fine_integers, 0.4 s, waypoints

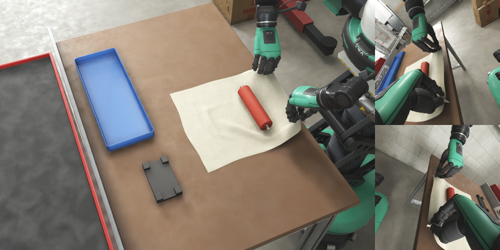R 375 -102 53, 0 2 -100, 31 95 2, 0, tips 15 34 123, 22 47 124, 5 46 125, -12 47 122, -28 49 109. L 375 88 52, 1 -1 -100, -32 95 -1, 0, tips 15 -39 124, 23 -51 126, 4 -48 126, -12 -47 122, -27 -49 109. Base. Camera 943 646 948, -23 -57 -79, -93 37 0
37492,-10235,5264,4943,31018,243,0,1520,3382,12332,2168,4672,12441,481,4615,12480,-1222,4717,12189,-2769,4869,10946,37493,8797,5225,-5120,30935,-176,0,1487,-3902,12446,2298,-5107,12575,368,-4801,12609,-1248,-4678,12192,-2738,-4866,10917,0,0,0

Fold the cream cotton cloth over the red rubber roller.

43164,-10181,6424,4927,31008,118,0,1699,4720,11909,1978,3810,12020,485,4297,12307,-1221,4788,12187,-2738,4906,10939,43306,8863,6411,-5182,30951,-145,0,1654,-5733,11726,2041,-3976,12094,456,-4251,12346,-1246,-4715,12152,-2742,-4938,10915,-2,13,0
